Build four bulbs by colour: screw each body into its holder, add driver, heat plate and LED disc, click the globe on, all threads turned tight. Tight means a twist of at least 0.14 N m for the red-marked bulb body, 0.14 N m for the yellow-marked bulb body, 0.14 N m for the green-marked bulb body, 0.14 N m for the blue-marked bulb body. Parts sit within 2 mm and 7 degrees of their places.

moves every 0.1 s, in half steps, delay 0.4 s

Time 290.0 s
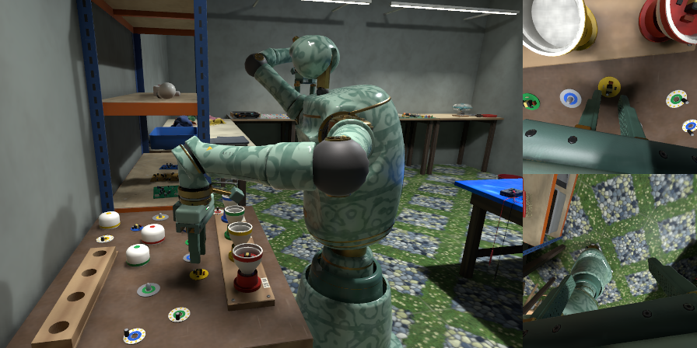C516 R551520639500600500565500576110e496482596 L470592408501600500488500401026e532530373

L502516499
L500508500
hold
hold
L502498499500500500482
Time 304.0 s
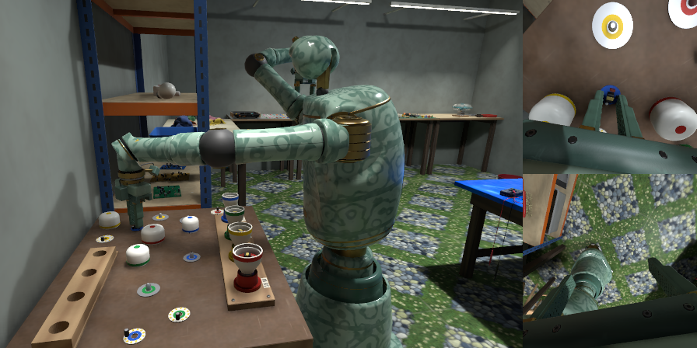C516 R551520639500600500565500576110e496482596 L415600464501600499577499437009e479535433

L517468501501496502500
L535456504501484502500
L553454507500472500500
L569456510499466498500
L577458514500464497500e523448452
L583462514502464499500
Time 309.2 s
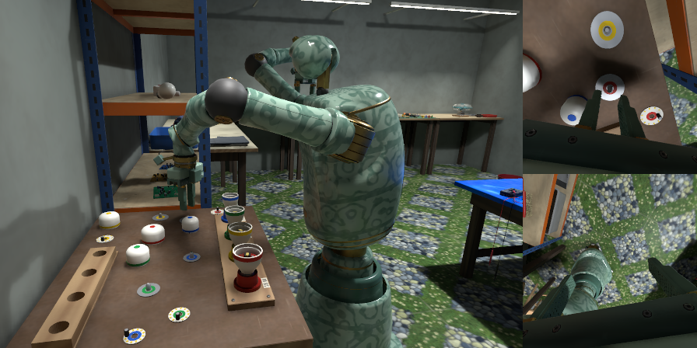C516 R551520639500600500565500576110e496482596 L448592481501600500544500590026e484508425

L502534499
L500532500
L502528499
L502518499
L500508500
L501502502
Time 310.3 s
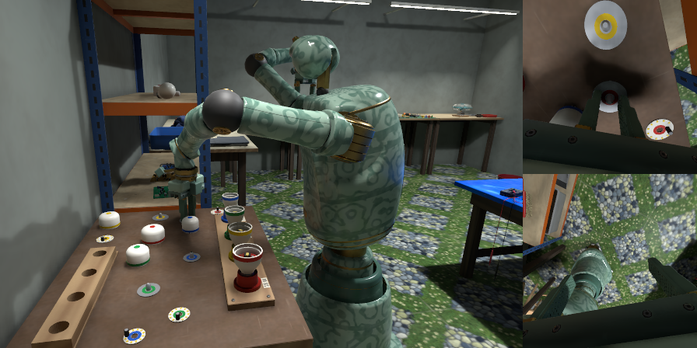C516 R551520639500600500565500576110e496482596 L448602481501600500544500590026e482514426

L500496500
L503478497
L506456492500498500500
L515438477500492500500
L523426459500488500500e533442462
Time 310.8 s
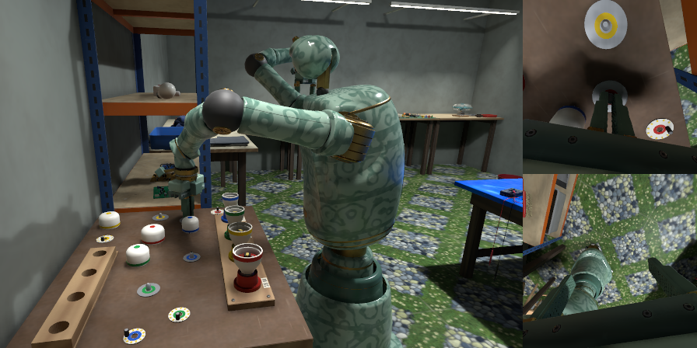C516 R551520639500600500565500576110e496482596 L448601480501600500544500590008e482514425

L535430442500486500500
L543440427499484498500
L548454420499484498500
L550462413499484498500e563494416
L553470411499484498500e568506414
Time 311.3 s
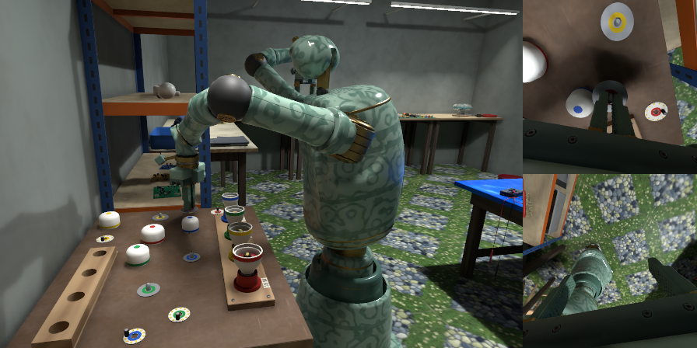C516 R551520639500600500565500576110e496482596 L453585472500600500537500593008e490502416

L553476408499484498500e574518414
L553482411499484498500e576528420
L555486410499484498500e582540423
L555490407499484498500e587550429
L553494408499484498500e589558438
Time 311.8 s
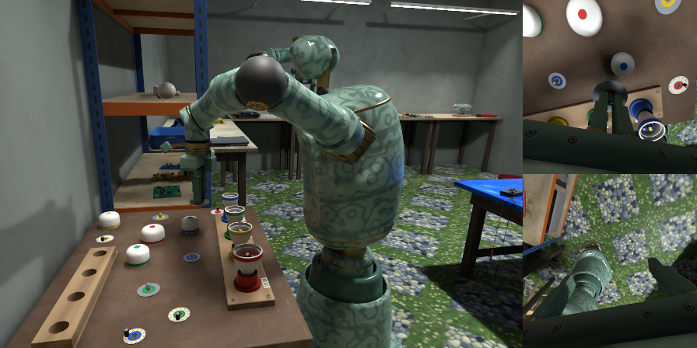C516 R551520639500600500565500576110e496482596 L466575449500600500523500597008e508500393

L553496408500482497500e590566448
L553498408499484498500e595568457
L555500407499484498500e594570468
L553502408499484498500
L553506411497484497500
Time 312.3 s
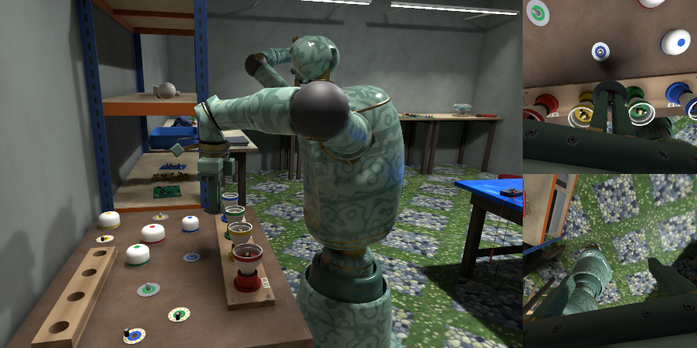C516 R551520639500600500565500576110e496482596 L479573427500600500509500600008e532515375

L548508418497484497500
L538508434499484498500
L530508451499484498500
L517504473
hold
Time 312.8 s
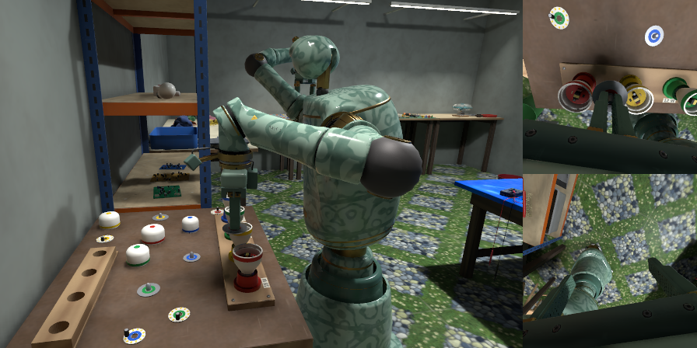C516 R551520638500600500565500576110e496482596 L494573401501600501493499600008e557534370

hold
hold
L499508498
L499516498498500501500
L500518497
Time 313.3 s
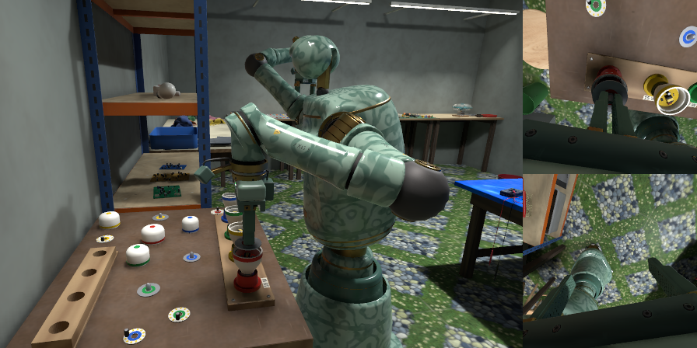C516 R551520639500600500565500576110e496482596 L497574394501600500486500599008e562538370

L502518499
L500516500
L500510500
L501504502
hold
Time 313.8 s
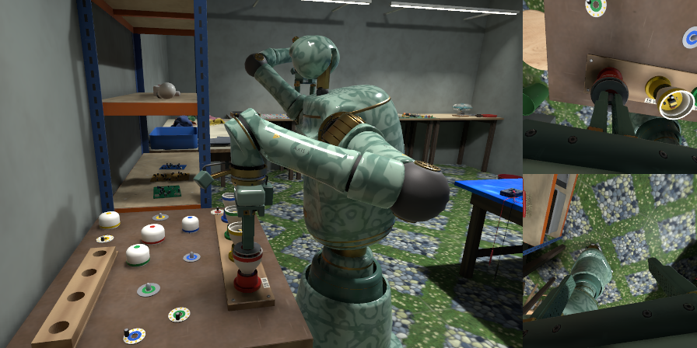C516 R551520639500600500565500576110e496482596 L497578394501600499486501599008e563539370

hold
L500502500500500500510
L500502500500500500506
hold
hold
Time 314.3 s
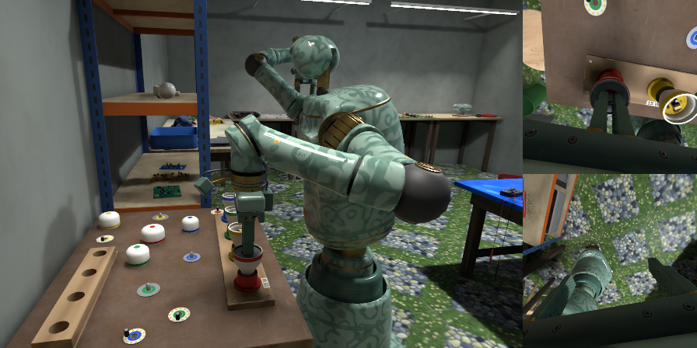C516 R551520639500600500565500576110e496482596 L497580394501600499486501599008e563539370

L502494499
L502480499
L498466504
L482472523
L466486544500500500512
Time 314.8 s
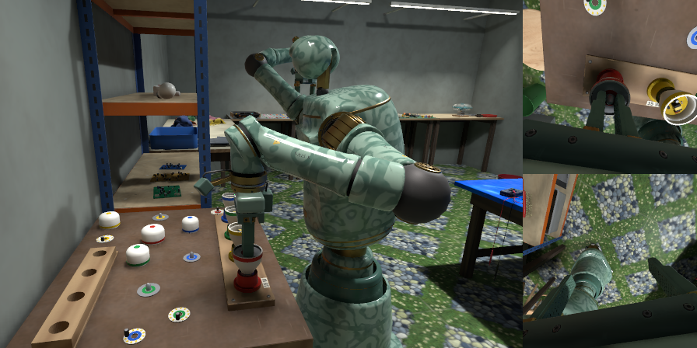C516 R551520639500600500565500576110e496482596 L497580394501600499486501599014e563539370

L451498562
L440504574
L435506584
L433508585
L433510585
